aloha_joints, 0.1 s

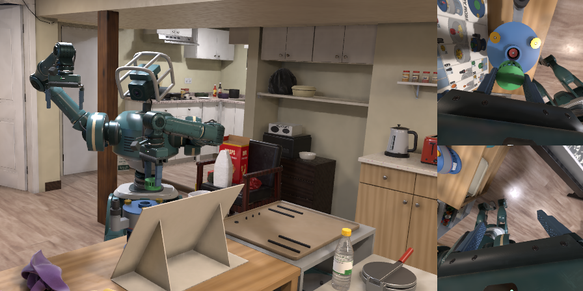R joints -1 134 40 98 -36 111 -144, 297 -292 467, 0 0 -100, 0 -100 0, 110. L joints 101 13 -83 63 -85 103 -3, 548 67 247, 0 0 -100, -81 -58 0, 53. Torso joints 412. Base. Camera 2033 154 652, -98 9 -18, 8 100 5
[1.760, 0.233, -1.454, 1.107, -1.477, 1.799, -0.053, 0.48, -0.009, 2.341, 0.706, 1.707, -0.634, 1.939, -2.518, 1.00, 0.412, 0.000, 0.000, 0.000]

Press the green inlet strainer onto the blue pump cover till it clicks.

[1.749, 0.147, -1.467, 0.991, -1.498, 1.771, -0.089, 0.39, -0.009, 2.343, 0.707, 1.707, -0.632, 1.938, -2.517, 1.00, 0.412, 0.000, 0.000, 0.000]
